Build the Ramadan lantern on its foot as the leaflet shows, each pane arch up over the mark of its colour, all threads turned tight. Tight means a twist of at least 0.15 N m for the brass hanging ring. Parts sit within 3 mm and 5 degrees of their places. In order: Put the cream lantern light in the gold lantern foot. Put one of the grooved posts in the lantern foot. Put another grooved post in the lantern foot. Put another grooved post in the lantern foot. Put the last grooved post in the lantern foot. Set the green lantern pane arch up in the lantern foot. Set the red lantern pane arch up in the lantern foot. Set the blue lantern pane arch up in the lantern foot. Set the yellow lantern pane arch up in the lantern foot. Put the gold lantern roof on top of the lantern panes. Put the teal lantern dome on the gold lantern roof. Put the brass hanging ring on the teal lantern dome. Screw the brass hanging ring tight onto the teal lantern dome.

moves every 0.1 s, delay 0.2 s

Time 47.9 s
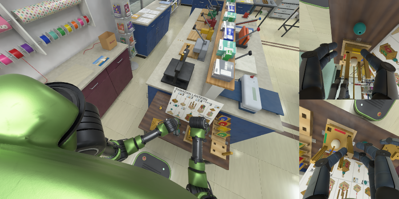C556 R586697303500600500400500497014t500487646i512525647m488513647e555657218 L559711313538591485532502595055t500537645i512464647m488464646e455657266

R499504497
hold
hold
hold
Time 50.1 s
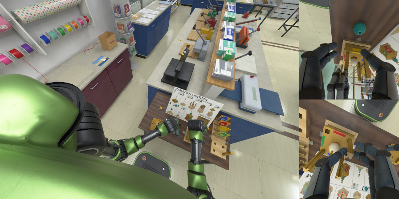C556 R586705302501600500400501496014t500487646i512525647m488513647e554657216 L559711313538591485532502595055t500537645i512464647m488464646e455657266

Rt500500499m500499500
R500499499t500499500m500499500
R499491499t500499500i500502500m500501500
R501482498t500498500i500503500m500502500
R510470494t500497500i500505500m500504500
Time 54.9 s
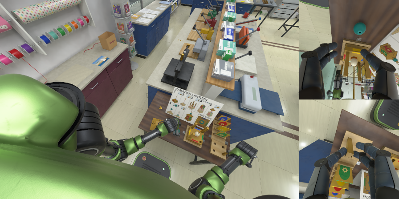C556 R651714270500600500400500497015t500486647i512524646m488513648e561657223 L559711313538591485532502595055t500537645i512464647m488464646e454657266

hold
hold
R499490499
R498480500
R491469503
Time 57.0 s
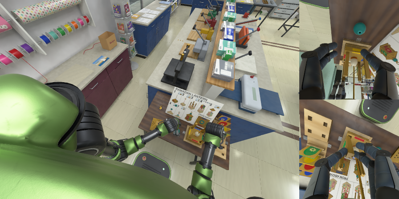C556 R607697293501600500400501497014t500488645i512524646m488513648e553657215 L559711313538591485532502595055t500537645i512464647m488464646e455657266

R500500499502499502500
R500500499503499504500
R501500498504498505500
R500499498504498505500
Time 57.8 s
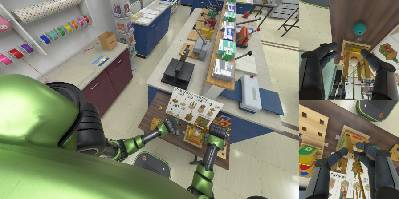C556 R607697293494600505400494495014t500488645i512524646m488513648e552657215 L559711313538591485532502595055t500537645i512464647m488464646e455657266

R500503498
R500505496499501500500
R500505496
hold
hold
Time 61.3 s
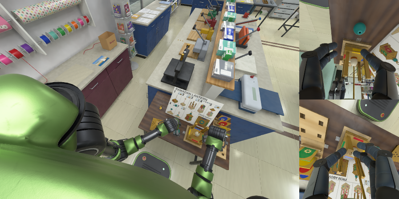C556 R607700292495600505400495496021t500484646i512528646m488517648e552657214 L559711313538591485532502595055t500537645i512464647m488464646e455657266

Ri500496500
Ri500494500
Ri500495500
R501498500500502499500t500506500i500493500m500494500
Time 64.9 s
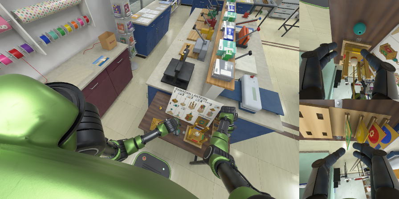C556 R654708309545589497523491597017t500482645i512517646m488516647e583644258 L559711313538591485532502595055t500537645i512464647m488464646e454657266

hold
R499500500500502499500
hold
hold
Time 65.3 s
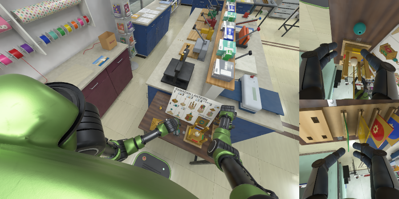C556 R656711310547588490537491593017t500482645i512517646m488516647e587639264 L559711313538591485532502595055t500537645i512464647m488464646e454657266

hold
R500505499
R500512499500500501500
R500519499
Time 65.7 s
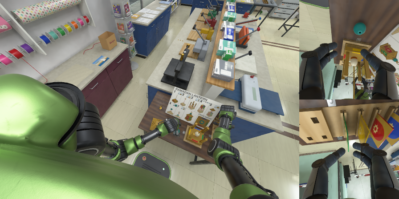C556 R656711310547587490537491592017t500482645i512517646m488516647e587639264 L559711313538591485532502595055t500537645i512464647m488464646e454657266

R500523500
R500521500
R499518500
R499510500
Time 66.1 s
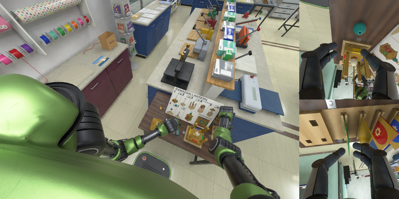C556 R656718310547588490537491592017t500482645i512517646m488516647e589636267 L559711313538591485532502595055t500537645i512464647m488464646e454657266

hold
hold
hold
hold
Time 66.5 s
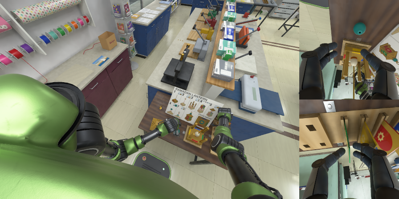C556 R656721310547588490537491592017t500482645i512517646m488516647e591634269 L559711313538591485532502595055t500537645i512464647m488464646e454657266

hold
Rt500504500i500496500m500495500
Rt500505500
Ri500495500m500495500
Rt500505500i500495500m500494500
Rt500505500i500495500m500495500
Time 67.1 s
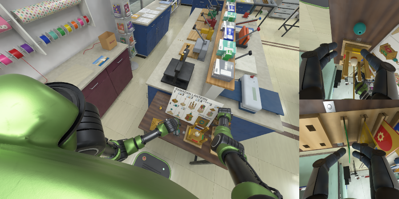C556 R656721310547588490537491592012t500485645i512514646m488513647e591634269 L559711313538591485532502595055t500537645i512464647m488464646e454657266

Rt500505500i500495500m500494500
Rt500505500i500495500m500495500
Rt500499500i500495500m500499499
Rt500510495i500493497m500491496
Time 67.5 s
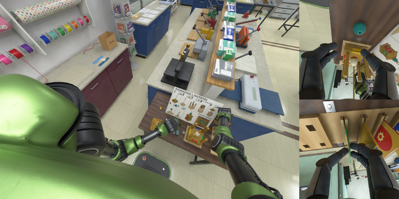C556 R656721310547588490537491592001t500490646i512509647m488508647e591634269 L559711313538591485532502595055t500537645i512464647m488464646e454657266

Rt500520489i500487493m500484492
R499497499t500527484i500482489m500479489
R499489499t500525485
R499478499i500481490m500479489
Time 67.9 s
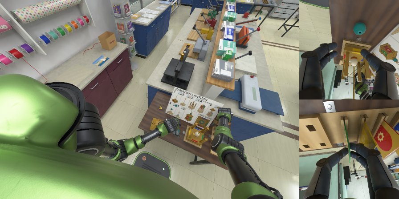C556 R656721310547588490537491592000t500492645i512507646m488506647e591634269 L559711313538591485532502595055t500537645i512464647m488464646e454657266

R498467500500499500500
R498461501500497500500
R497460506500490499500
R495463510500484499500
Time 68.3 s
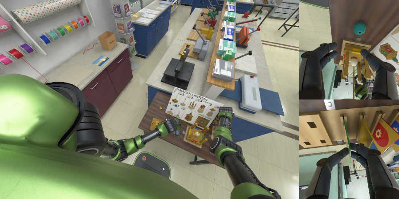C556 R656715311546588490537491593000t500493644i512507646m488506647e588638265 L559711313538591485532502595055t500537645i512464647m488464646e454657266

R491465512500479500500
R488466511500477500500
R483467508500476500500
R480468505500475499500
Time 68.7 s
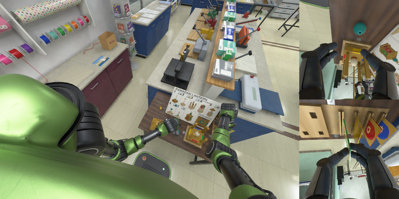C556 R655704314548588497523491597000t500493644i512507646m488506647e584641262 L559711313538591485532502595055t500537645i512464647m488464646e454657266

R477469502500475499500
R476470500500475499500
R474471498500476499500
R473473497500476500500
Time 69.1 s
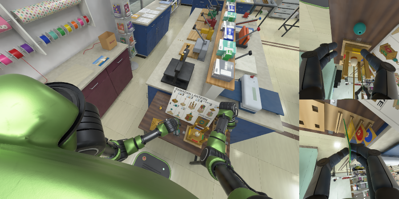C556 R650694316546588510496490599000t500493644i512507646m488506647e577647255 L559711313538591485532502595055t500537645i512464647m488464646e454657266

R471475495500476500500
R470476493500476500500
R469478491500476499500
R468479489500475499500
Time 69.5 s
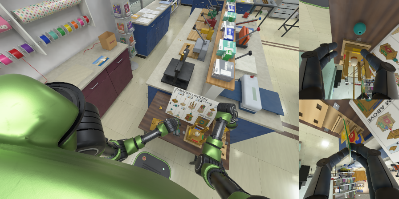C556 R640684316541588524466490594000t500493644i512507646m488506647e569653244 L559711313538591485532502595055t500537645i512464647m488464646e454657266

R468482487500475499500
R468484486500475500500
R467487485500476500500
R467489484500476500500
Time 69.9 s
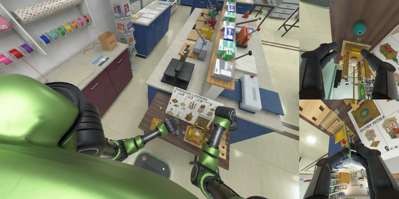C556 R631678314535588533444491583000t500493644i512507646m488506647e564655237 L559711313538591485532502595055t500537645i512464647m488464646e454657266

R468493481500476500500
R469497479500476500500
R471502478500477500500
R475505478500478500500
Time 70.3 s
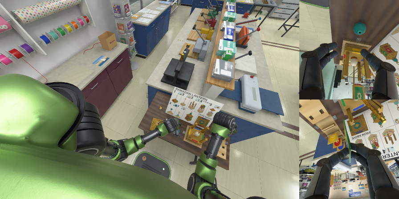C556 R621675309525588541424491564000t500493644i512507646m488506647e558657226 L559711313538591485532502595055t500537645i512464647m488464646e455657266

R481507481500482500500t500523487i500481490m500478488
R487506486500487500500
R492504492500492500500
R496502496
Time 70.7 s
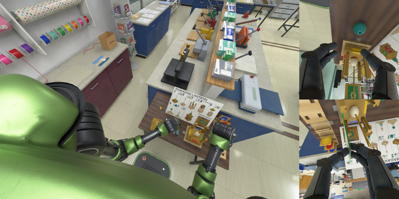C556 R612676303514588546411491544000t500493644i512507646m488506647e552657214 L559711313538591485532502595055t500537645i512464647m488464646e455657266

hold
hold
hold
hold
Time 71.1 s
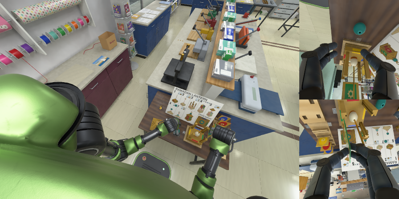C556 R610677301510588546408491537000t500493644i512507646m488506647e550657210 L559711313538591485532502595055t500537645i512464647m488464646e455657266

R499501499502500501500
R500503499503499501500
R500505499503499502500
R500505499503499501500
R500506499502499501500
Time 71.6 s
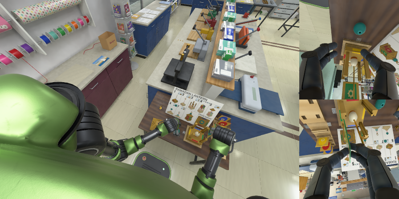C556 R610678301509587548408490537000t500493644i512507646m488506647e549657210 L559711313538591485532502595055t500537645i512464647m488464646e455657266

R500506499
R500506499
R499505499
R499505499
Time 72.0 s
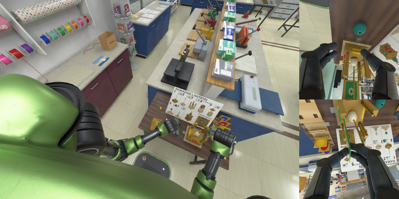C556 R611680301508586550407488536000t500493644i512507646m488506647e548656208 L559711313538591485532502595055t500537645i512464647m488464646e455657266

R499505499
hold
hold
hold
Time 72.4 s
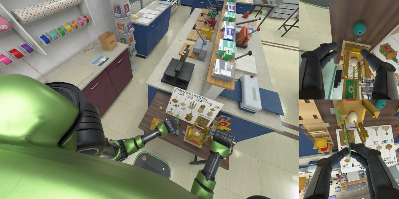C556 R611682301508586550407488536000t500493644i512507646m488506647e548656208 L559711313538591485532502595055t500537645i512464647m488464646e455657266

hold
R499507499
R499515499
R499528499
R499536499
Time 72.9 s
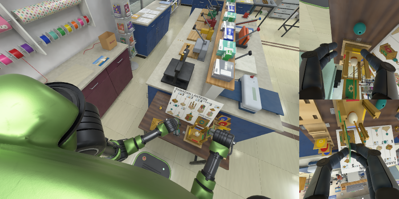C556 R611683301508586550407488536000t500493644i512507646m488506647e548656207 L559711313538591485532502595055t500537645i512464647m488464646e455657266

R499542499
R499543499
R499537500
R499531499
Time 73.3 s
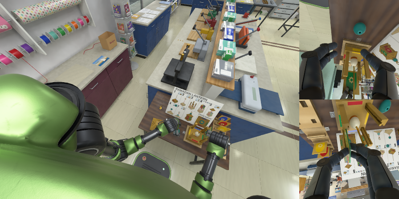C556 R611693301508586550407488536000t500493644i512507646m488506647e547656206 L559711313538591485532502595055t500537645i512464647m488464646e455657266

R499522499
R499516499
hold
R499504499499500500500
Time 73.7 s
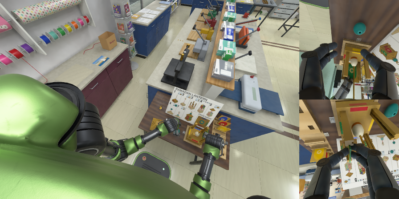C556 R611704301508586550407488536000t500493644i512507646m488506647e546656205 L559711313538591485532502595055t500537645i512464647m488464646e455657266

hold
hold
hold
Rt500512494i500490495m500488494
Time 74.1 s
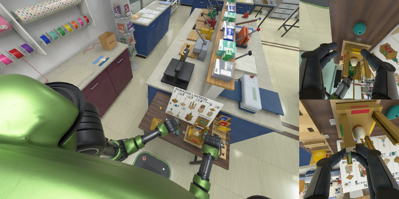C556 R611707301508586550407488536000t500493644i512507646m488506647e546656205 L559711313538591485532502595055t500537645i512464647m488464646e455657266

Rt500499500i500499500m500499500
Rt500499500i500501500m500501500
Rt500498500i500503500m500503500
Rt500497500i500504500m500504500
Rt500493500i500507500m500509500
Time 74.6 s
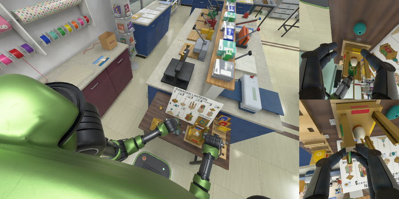C556 R611707301508587549407488536000t500490645i512508646m488507647e546656205 L559711313538591485532502595055t500537645i512464647m488464646e455657266

Rt500493500i500507500
hold
Rt500498501m500502500
hold
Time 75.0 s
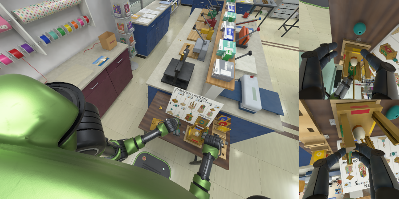C556 R611707301508587549407488536014t500484645i512515646m488516647e546656205 L559711313538591485532502595055t500537645i512464647m488464646e455657266

R499494499 L495496500501498499500
R499484499 L487491500501495499500
R498468498500497500500 L473484500503490497500
R496453495500493500500 L458479500504486496500
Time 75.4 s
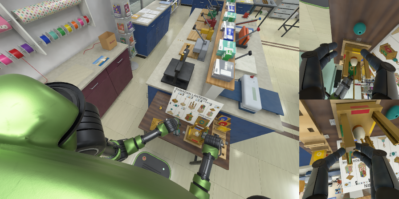C556 R611706301508587549407488536017t500483646i512516646m488517647e546656205 L558711313539591486531502595055t500537645i512464647m488464646e453657266

R493441492499487500500 L445476500505482495500
R488434491498481500500 L437474501506479494500
R484432495497477500500 L433475501507478494500
R481432502497475500500 L432476501507477495500
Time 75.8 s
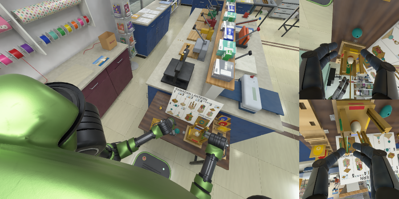C556 R610694299505587550405488530017t500483646i512516646m488517647e545656204 L548705314543590494519498598055t500537645i512464647m488464646e443656261

R478434512497474500500 L432478501508477495500
R475437521498474500500 L433479501508477496500
R472443531498474500500 L432480501508477496500
R469450539498474500500 L432480501508477497500
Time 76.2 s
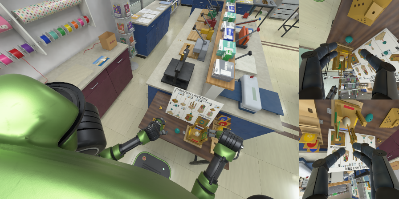C556 R605672300492588546401489505017t500483646i512517646m488517647e548656209 L527697315548587512493490599055t500537645i512464647m488464646e425651251

R468457547497475499500 L432480501509477498500
R468464553497475499500 L432480502509477498500
R469471558498475499500 L434481502509478499500
R470478561498474499500 L436482502509479499500
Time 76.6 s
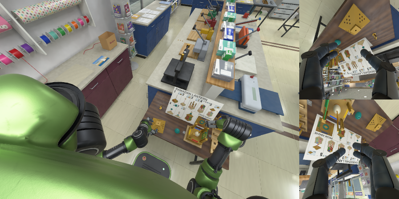C556 R595655311480590540403489477017t500483646i512517646m488517647e558657225 L505691316546583532468482593055t500537645i512464647m488464646e408641243

R471485564498474499500 L445485501508481500500
R472491565498474499500 L458488501506485500500
R474496567499475499500 L473492500504490500500
R477501568499475499500
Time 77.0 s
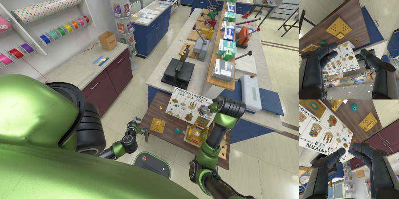C556 R585647330472591530414490451017t500483646i512517646m488517647e564653245 L484685317537579549447475581055t500537645i512464647m488464646e396630238

R480507568499475498500 L494498499
R484513568500475498500
R488519566500476498500
R494525562500477498500
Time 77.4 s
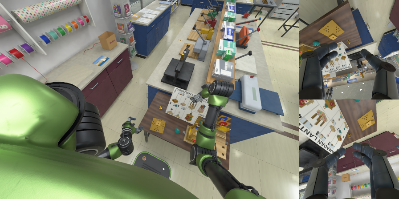C556 R577647352466592518431489429017t500483646i512517646m488517647e566646262 L477683317533577555440472575055t500537645i512464647m488464646e393627237

R499526552501480498500
R503524538501484499500
R504518523501490499500
R504511510501495500500 L501499498
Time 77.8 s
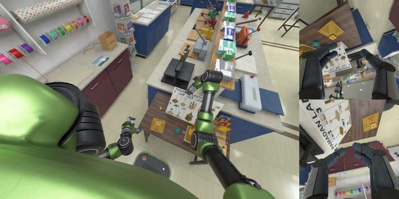C556 R574655374465593506455489412017t500483646i512517646m488517647e568635278 L477683317533577555440472575055t500537645i512464647m488464646e393627237

hold
hold
hold
hold
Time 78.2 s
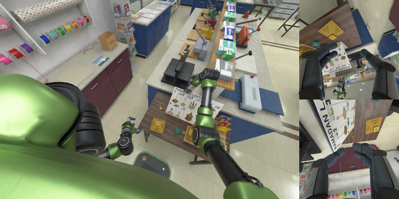C556 R574659378465594504461490409017t500483646i512517646m488517647e569633280 L477683317533577555440472575055t500537645i512464647m488464646e393627237

hold
hold
R501499499 L501500498
R502499498
hold
